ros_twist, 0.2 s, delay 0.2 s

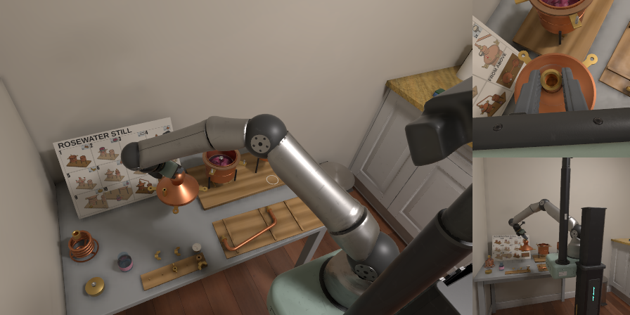R 573 327 267, 35 -56 -75, -85 -53 0, 23. Base. Camera -132 495 1038, 62 -35 -70, -41 -91 9

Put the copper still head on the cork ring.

twist: {linear: {x: 0.094, y: -0.199, z: 0.138}, angular: {x: -0.03, y: -0.01, z: 1.06}}
gripper: {position: 0.000}
cmd_vel: {linear: {x: 0.000, y: 0.000}, angular: {z: 0.00}}
